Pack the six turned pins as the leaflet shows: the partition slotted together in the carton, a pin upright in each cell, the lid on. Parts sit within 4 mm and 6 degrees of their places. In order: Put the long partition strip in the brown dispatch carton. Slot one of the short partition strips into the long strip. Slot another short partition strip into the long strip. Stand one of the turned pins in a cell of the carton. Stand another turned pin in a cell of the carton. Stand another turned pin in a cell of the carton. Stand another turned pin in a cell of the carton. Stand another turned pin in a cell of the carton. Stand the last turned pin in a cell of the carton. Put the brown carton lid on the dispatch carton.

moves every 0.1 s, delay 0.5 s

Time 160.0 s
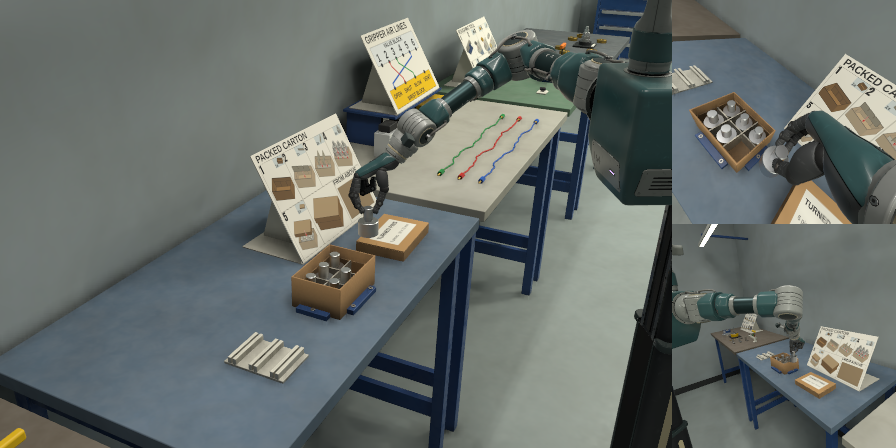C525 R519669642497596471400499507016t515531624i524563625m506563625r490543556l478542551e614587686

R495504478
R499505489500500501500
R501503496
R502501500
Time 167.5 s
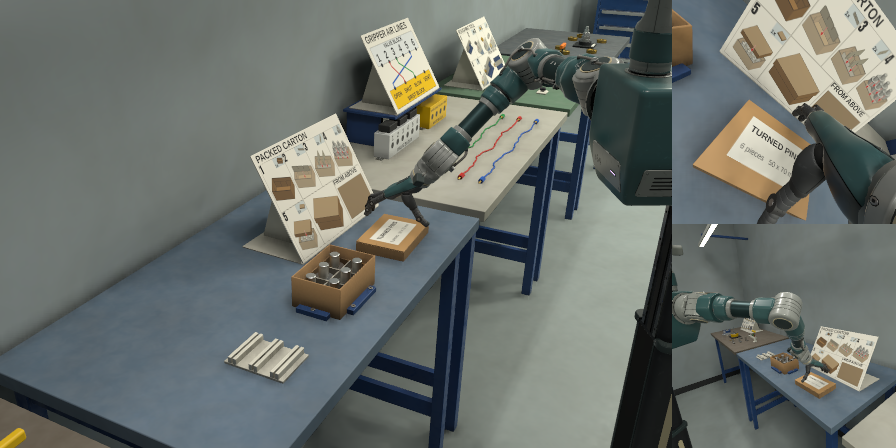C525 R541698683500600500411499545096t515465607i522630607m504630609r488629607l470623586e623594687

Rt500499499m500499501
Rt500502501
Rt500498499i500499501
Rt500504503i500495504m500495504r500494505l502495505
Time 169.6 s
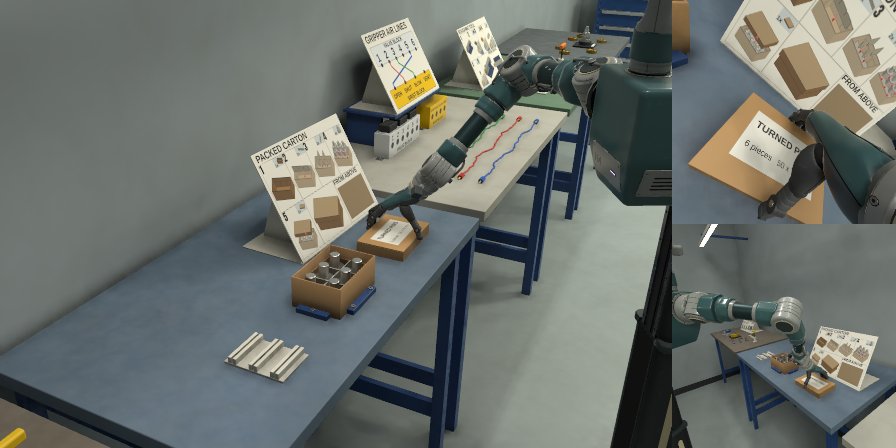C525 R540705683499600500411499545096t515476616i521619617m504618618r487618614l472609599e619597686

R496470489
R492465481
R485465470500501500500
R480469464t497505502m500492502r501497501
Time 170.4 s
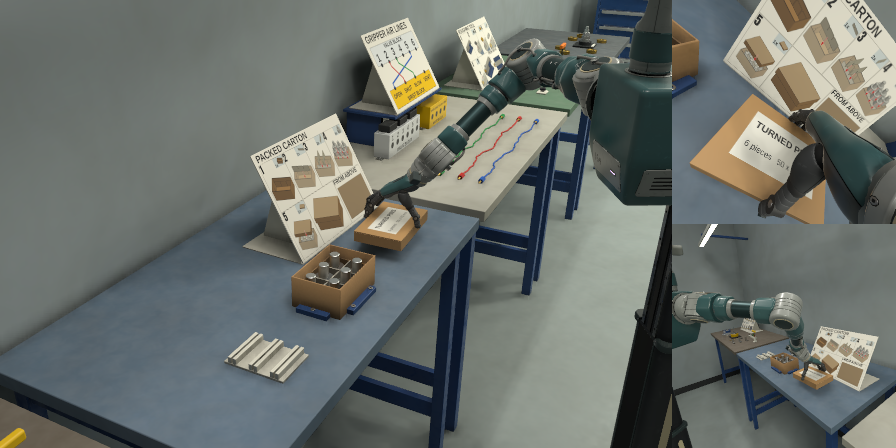C525 R537691677498600501411498546096t515477617i521619617m504619618r488619614l472609599e623593687

R476486455500501500500
R476489454
R475490453t499505501i500493502r499497502
R475492453
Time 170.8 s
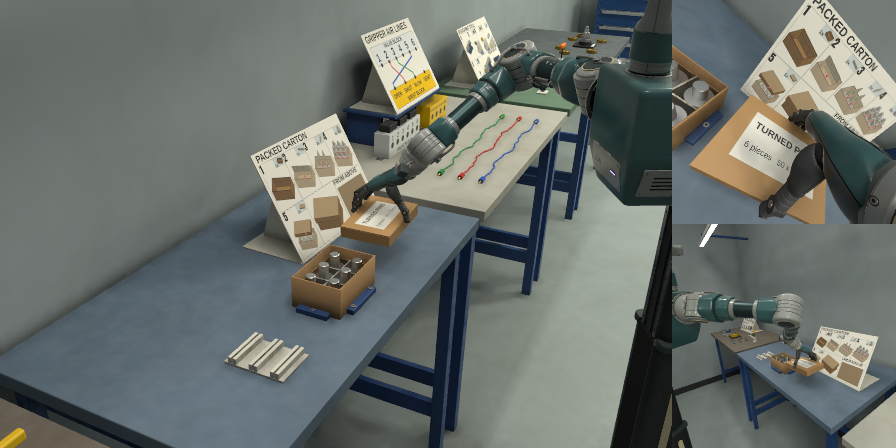C525 R527682660499600500411499546096t514477617i521619617m504619618r488619614l472609599e615595686

R475495453
R475498454t497503501r500495502
R476502455
R478505458500501501500
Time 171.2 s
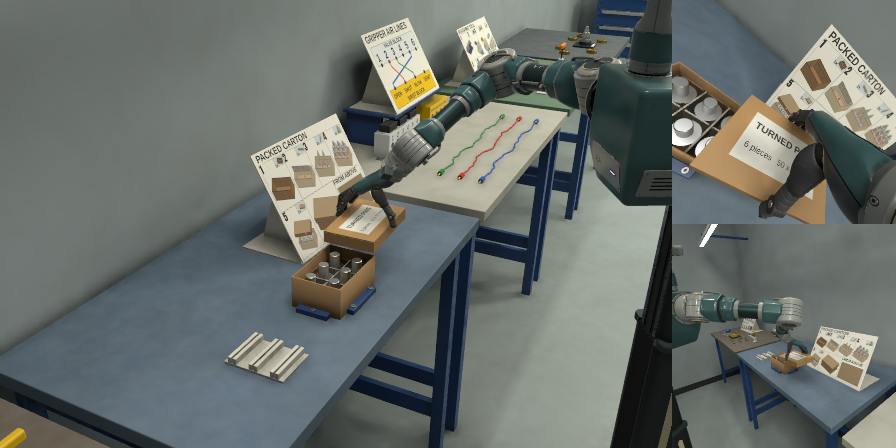C525 R516677642499600500412499547096t515477617i521619617m504619618r488619614l472609599e600598680

R484511468
R490514479
R497513490
R500508497
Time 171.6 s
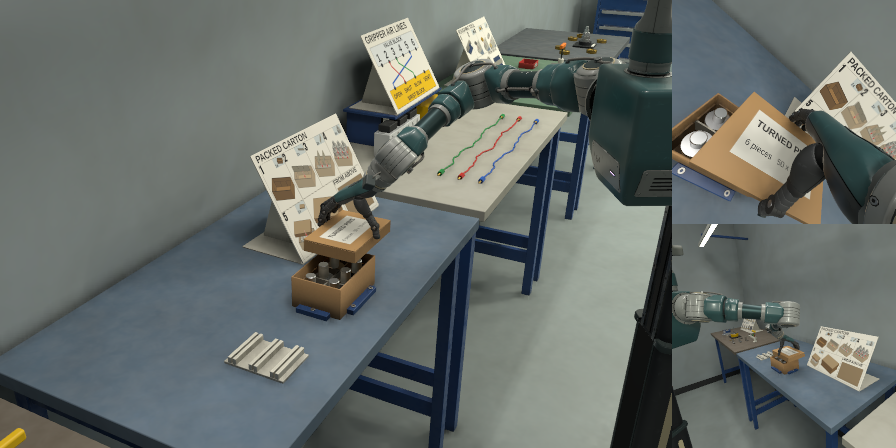C525 R505676624499600500412499547096t515477617i521619616m504619618r487618615l472609599e584602670

R501504499
R501502499
Ri500493504m500491503r501495502
hold
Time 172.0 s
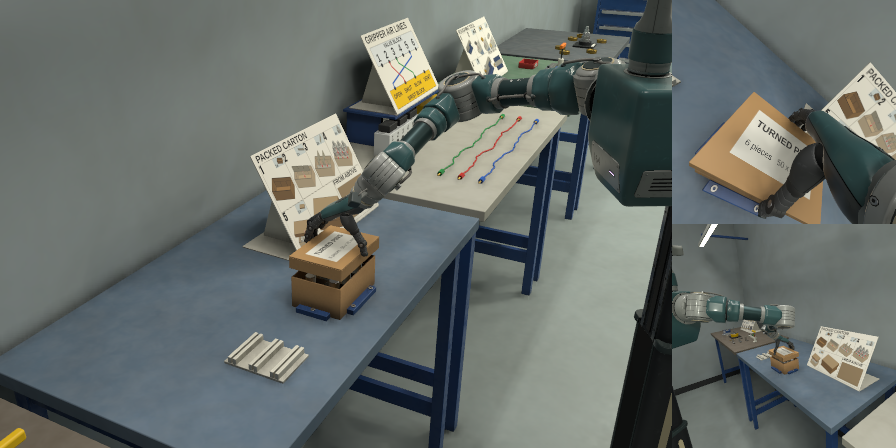C525 R500681614499600500412499548096t515477617i521619616m504619618r487618615l472609599e577607662

hold
hold
R500502500501499500500
R500506501
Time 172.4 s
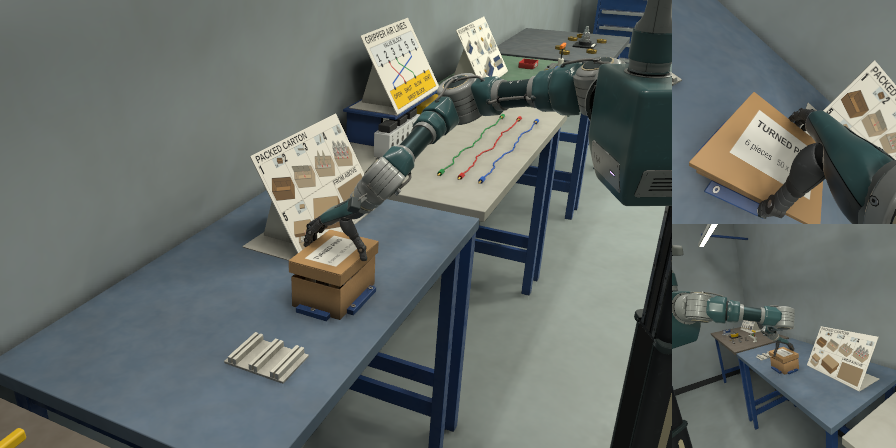C525 R500683615498600500412499548096t515477617i521619616m504618619r487618615l472609599e577607662

R500508500
R501509500
R501510499
R501512499
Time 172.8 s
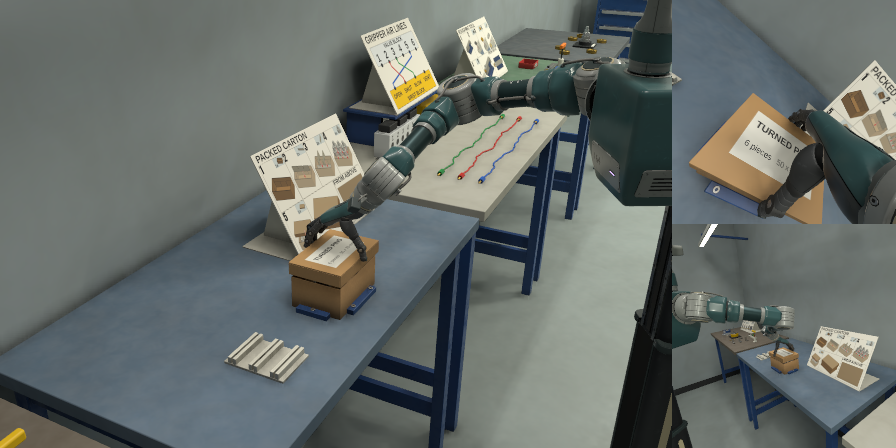C525 R500683615498600500412498548096t515477617i521619617m504618619r488618615l472609599e577607662

R501513499
R501514499t499503501i500496502m500494502r500496502
R501510500t499501501i500498501m500498501r500499501
R501505499t500499500i500501500m500500499r500501500l500501500
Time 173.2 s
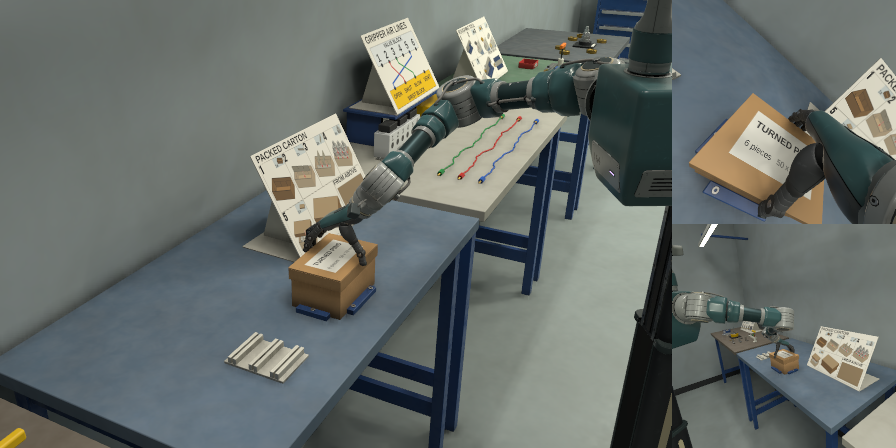C525 R499687615499600501412498547096t515477617i521619617m504618619r488618615l472609599e577609661

Rt500499499i500501499m500501499r500501499l500502499
Rt503498498i500501498m500502498r500502498l500502498
R501502500t500498498i500501498m500502498r500502498l500503498
Rt499495496i500505496m500505495r500504496l500507494
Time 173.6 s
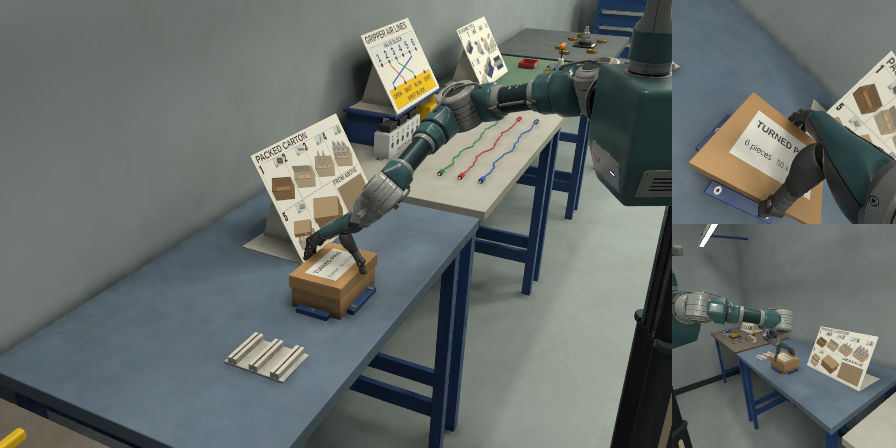C525 R499692615498600501412498547096t516476617i521619617m504618619r488618615l472609599e576612659

Rt497490490i500510491m500509492r500508493l499510491
Rt498491489m500508492r500508493l498512488
Rt500495494i500504495m500505495r500507495
R502498499t501499499i500501500
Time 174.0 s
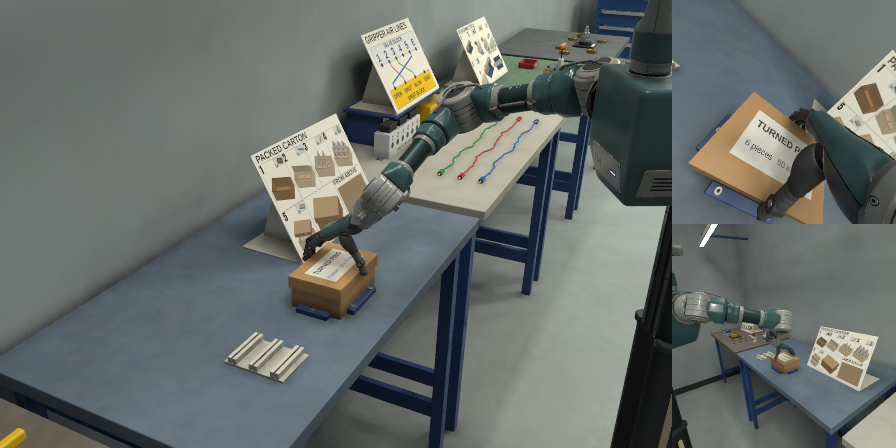C525 R499692615498600500412498547096t517473615i521621614m504621617r488621613l472611597e576612659

R502489499499500501500i500499501
R502477500498501501500
R507462503493504503500
R515451506489506505500
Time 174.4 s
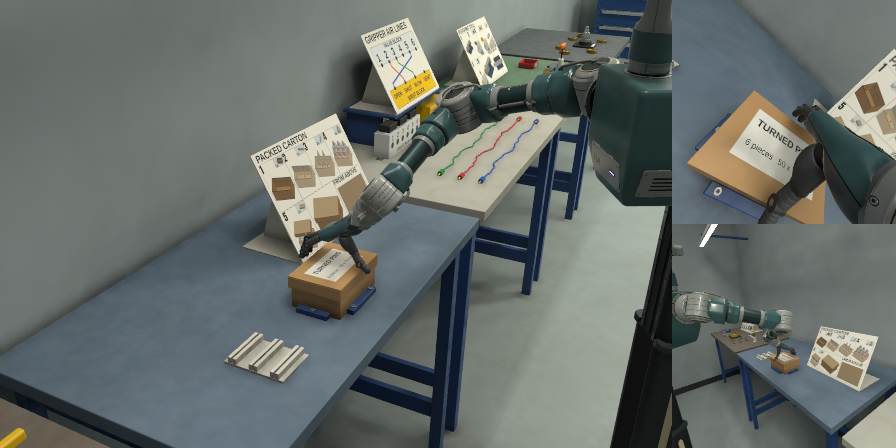C525 R499693615498600501412498547096t513464606i521631606m504630608r487629606l470623586e576612659

R526449512486507507500
R534453515486507507500
R535466516488507506500
R532479513491505505500
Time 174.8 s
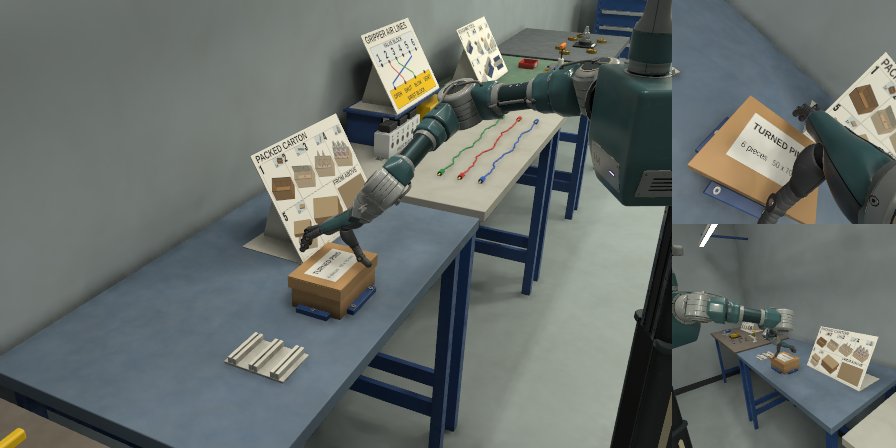C525 R500685615496600497413498549096t515464606i521629607m504630608r487631605l470624585e579609663

R521491507494503503500
R509497502
hold
hold
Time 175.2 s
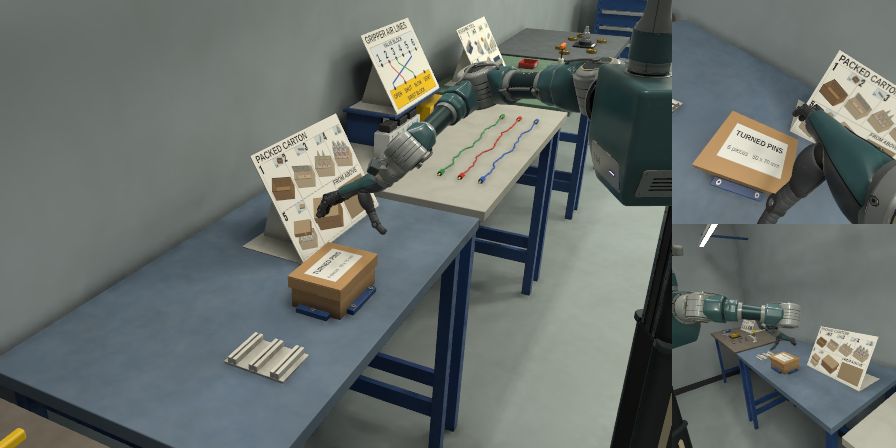C525 R512666621485597480418499558096t515464606i521629607m504630608r487631605l470624585e595601677

hold
hold
hold
R502499500
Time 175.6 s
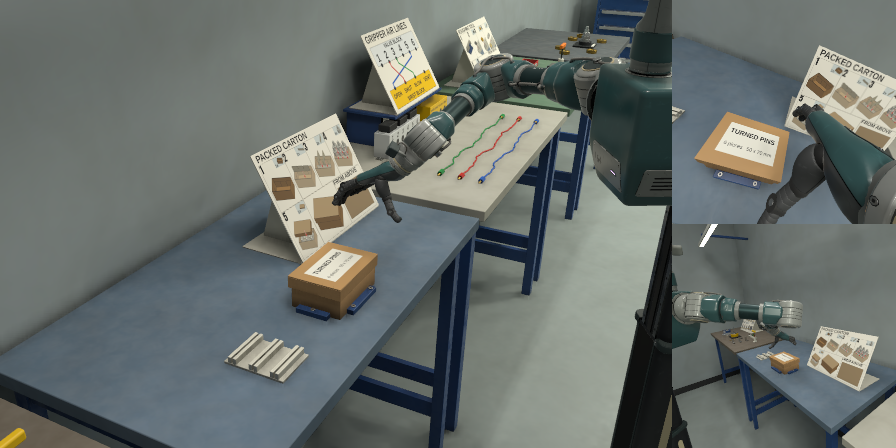C525 R517664623482595475420500560096t515464606i521629607m504630608r487631605l470624585e601600680

R502500500
hold
hold
hold
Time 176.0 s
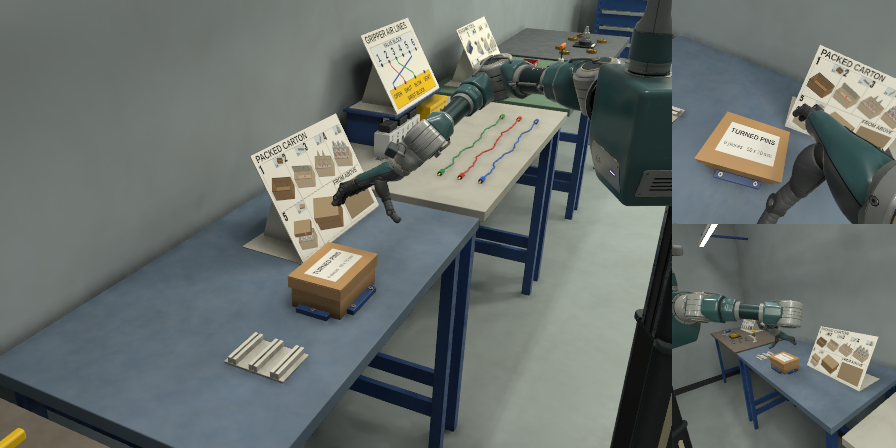C525 R517664623482595475420500560096t515464606i521629607m504630608r487631605l470624585e601599680

hold
hold
hold
hold
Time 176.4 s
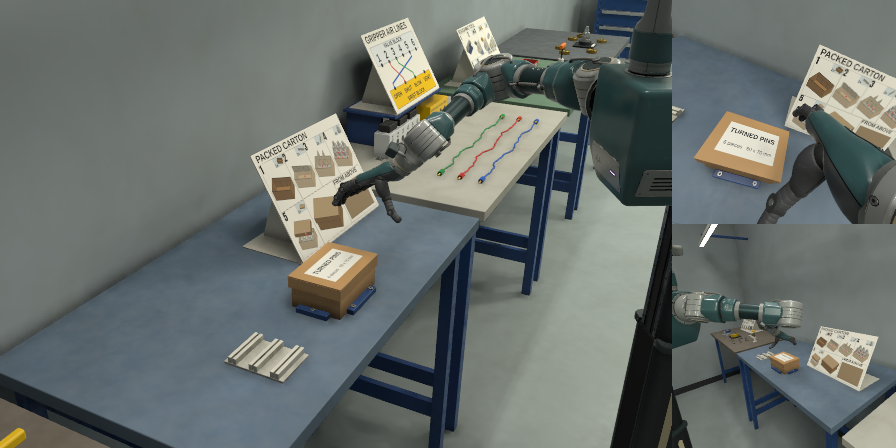C525 R517664623482595475420500560096t515464606i521629607m504630608r487631605l470624585e601599680

hold
hold
hold
hold
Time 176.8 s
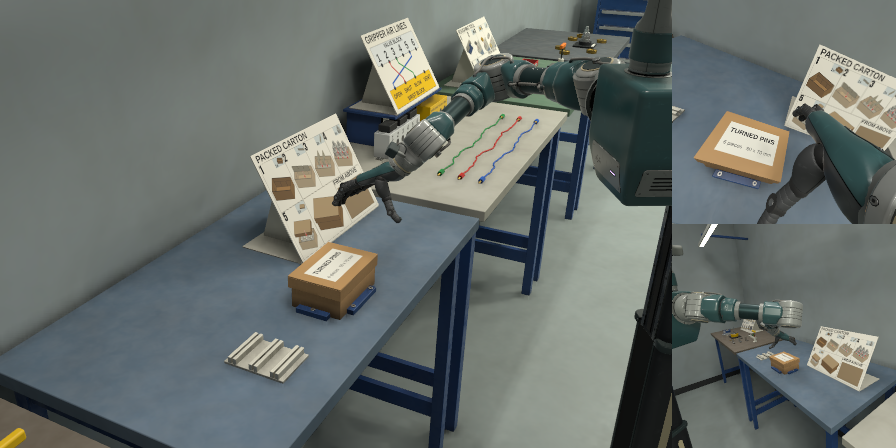C525 R517664623482595475420500560096t515464606i521629607m504630608r487631605l470624585e601599680

hold
hold
hold
hold
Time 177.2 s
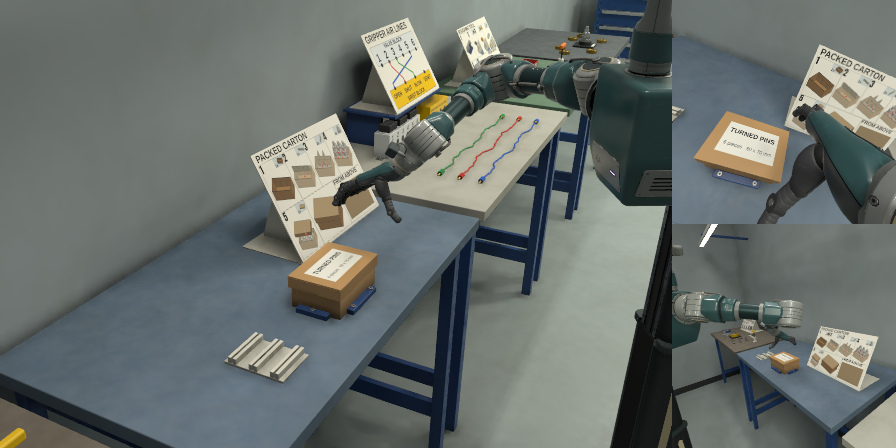C525 R517664623482595475420500560096t515464606i521629607m504630608r487631605l470624585e601599680

done
